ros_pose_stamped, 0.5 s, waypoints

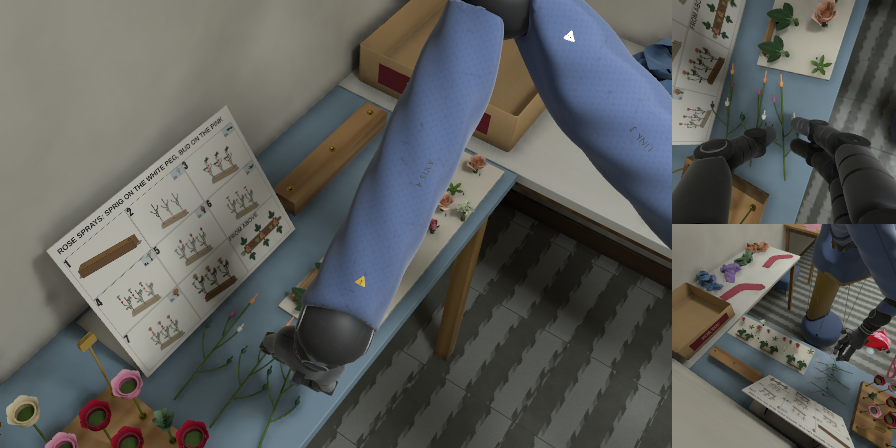R 597 -596 124, 4 -38 -92, -70 65 -30, 16, tips 0 -20 176, 15 18 178, -15 19 178. Base. Camera 730 -60 1183, -22 -58 -78, -94 35 0
pose: {position: {x: 0.5970, y: -0.5957, z: 0.1239}, orientation: {x: 0.372, y: -0.907, z: 0.190, w: 0.055}}
gripper: {position: 0.0165}
thumb: {thumb_x: 0.0000, thumb_y: -0.0202, thumb_z: 0.1763}
index: {index_x: 0.0152, index_y: 0.0183, index_z: 0.1780}
middle: {middle_x: -0.0152, middle_y: 0.0194, middle_z: 0.1777}
base: {forward: 0.0000, left: 0.0000, turn_left: 0.000}

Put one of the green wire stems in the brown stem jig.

pose: {position: {x: 0.5541, y: -0.6174, z: 0.1076}, orientation: {x: 0.403, y: -0.842, z: 0.360, w: -0.011}}
gripper: {position: 0.0175}
thumb: {thumb_x: 0.0000, thumb_y: -0.0212, thumb_z: 0.1769}
index: {index_x: 0.0152, index_y: 0.0188, index_z: 0.1775}
middle: {middle_x: -0.0152, middle_y: 0.0191, middle_z: 0.1782}
base: {forward: -0.0001, left: 0.0000, turn_left: 0.000}
